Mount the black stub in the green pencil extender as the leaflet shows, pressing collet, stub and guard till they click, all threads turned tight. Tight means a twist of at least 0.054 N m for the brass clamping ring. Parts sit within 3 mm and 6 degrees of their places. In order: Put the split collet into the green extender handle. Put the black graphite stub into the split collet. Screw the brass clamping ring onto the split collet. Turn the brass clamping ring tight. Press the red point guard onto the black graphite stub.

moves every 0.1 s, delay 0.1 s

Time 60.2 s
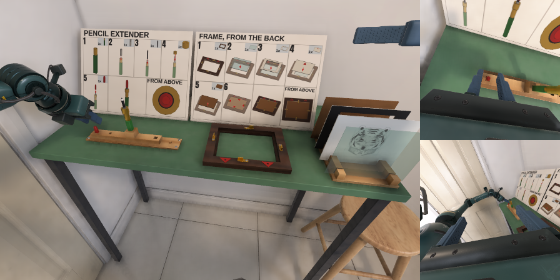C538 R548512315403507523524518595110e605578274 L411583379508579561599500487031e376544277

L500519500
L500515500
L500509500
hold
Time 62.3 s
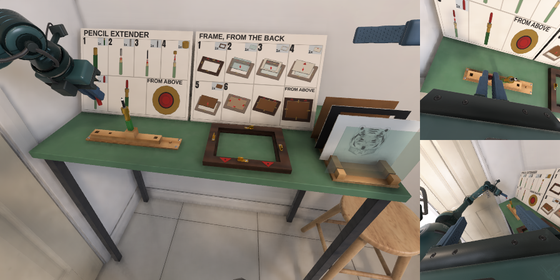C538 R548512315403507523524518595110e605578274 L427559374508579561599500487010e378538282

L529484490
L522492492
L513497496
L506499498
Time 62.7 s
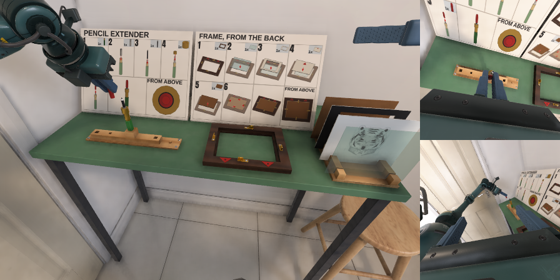C538 R548512315403507523524518595110e605578274 L438553369507579561599501487010e382535287

hold
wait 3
L500501500
hold
hold
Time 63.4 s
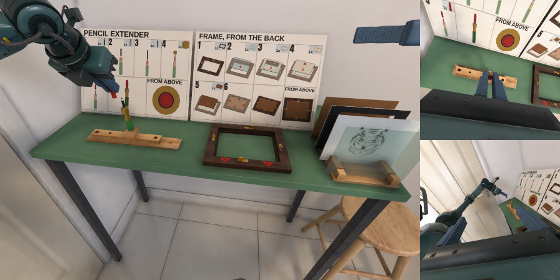C538 R548512315403507523524518595110e606578274 L439553369508579561599500487010e383535287

hold
L502500505
L503500511
L504501512
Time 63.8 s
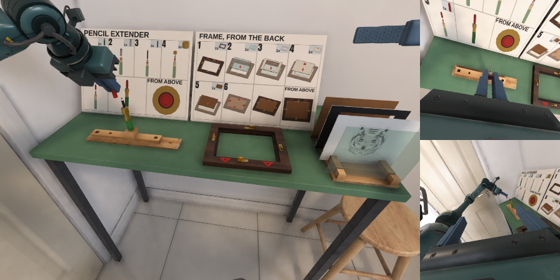C538 R548512315403507523524518595110e606578274 L439553371508579561599500487010e383535288

L503502511
L503503507
L501505503
L500507501
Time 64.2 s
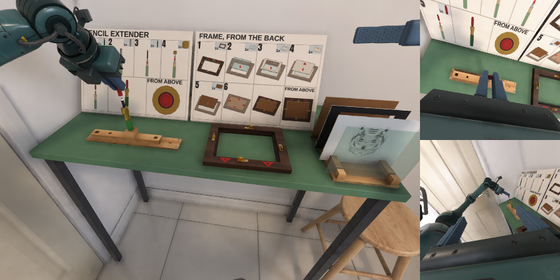C538 R548512315403507523524518595110e605578274 L441554375508579561599500487010e386535291

L500509500
L500510500
L500511500
L500512500
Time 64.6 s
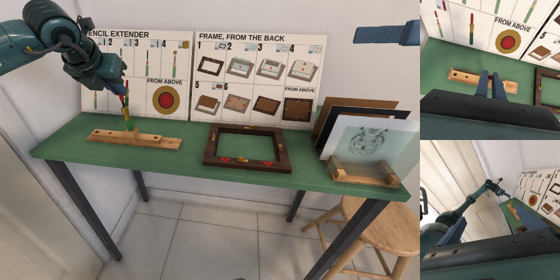C538 R548512315403507523524518595110e605578274 L441558375508579561599500487010e385537291

L500512499
L500510499e497499496
L500510500e498500498
hold
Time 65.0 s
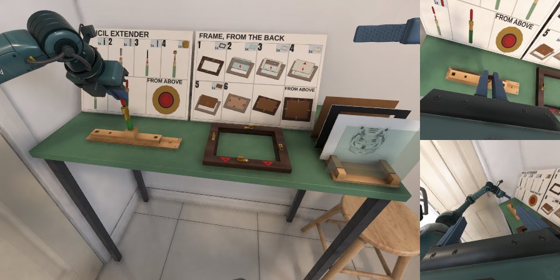C538 R548512315403507523524518595110e605578274 L441561375508578562599500487010e384537290

hold
hold
hold
L499504500
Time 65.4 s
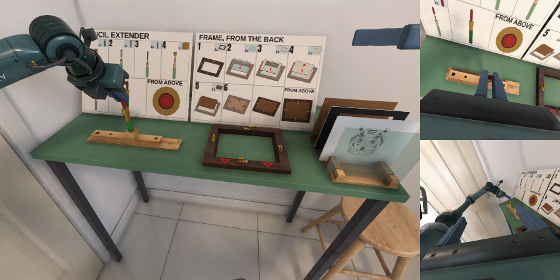C538 R548513315403507523524518595110e605579274 L441562375508578562599500487010e384538290

L500499500
L500496501
L500493500
L500493500
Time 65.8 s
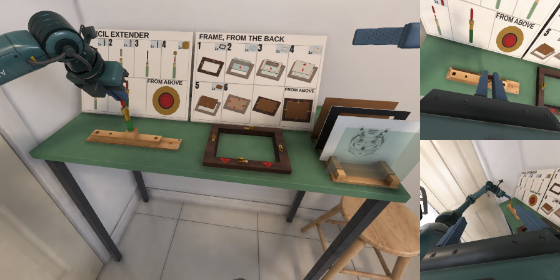C538 R547516313403507524525518595110e604581271 L440564373508579561599500486010e383541289

hold
hold
hold
L500504500
L500508500500500500517
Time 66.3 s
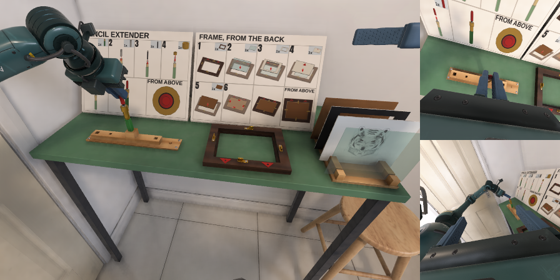C538 R548513315403507523524518595110e605578274 L441560375508579561599500487010e385537290

L500506500
hold
hold
L500498499500500500519
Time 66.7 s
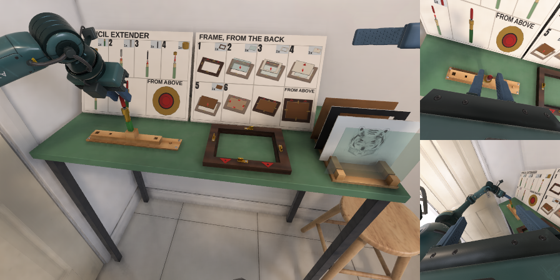C538 R548513315403507523524518595110e605579274 L441562375508579561599500487027e384538290

L500488497
L500475494500500500519
L499466486
L497464478500501500506
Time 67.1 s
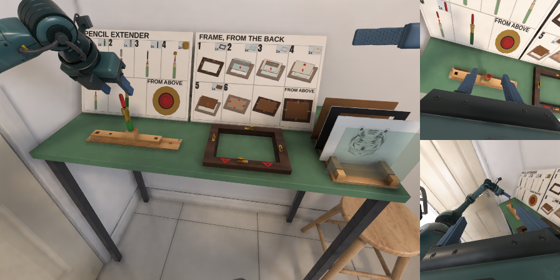C538 R548513315403507523524518595110e605579274 L441555373508579561599500487055e385536290

L497468477
L498476483
L499488491
hold
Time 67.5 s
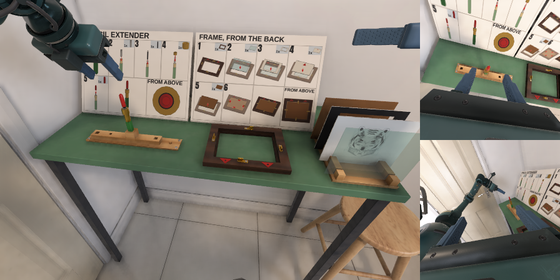C538 R548513315403507523524518595110e605579274 L439542364508579561599501487060e383533287

L500500500
hold
hold
hold
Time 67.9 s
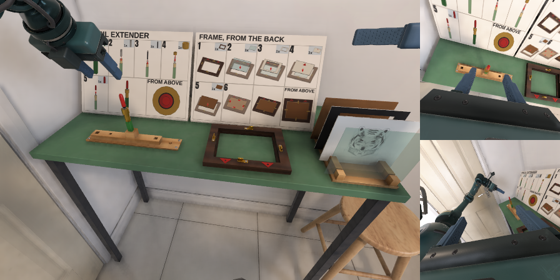C538 R548513315403507523524518595110e605579274 L439542364508579561599500487060e383532287

hold
hold
hold
hold
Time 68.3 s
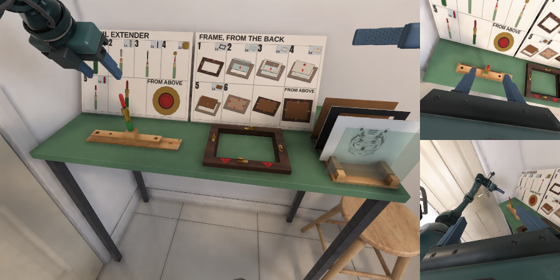C538 R548513315403507523524518595110e605579274 L439542364508579561599500487060e383532287

done
